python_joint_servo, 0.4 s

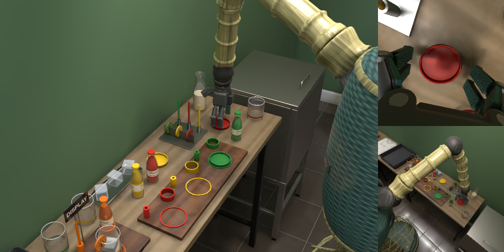R joints 125 34 -33 105 39 -17 -68, 477 -700 870, 0 0 -100, -25 -97 0, 102. Torso joints 792. Base. Camera 463 911 1946, 8 -82 -57, -100 -9 0
arm.servo_j([2.174, 0.602, -0.581, 1.826, 0.675, -0.297, -1.194])
arm.gripper.move(0.102)
torso.move(0.792)
base.move(0.000, 0.000, 0.000)

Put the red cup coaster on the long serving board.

arm.servo_j([2.157, 0.615, -0.563, 1.817, 0.674, -0.283, -1.194])
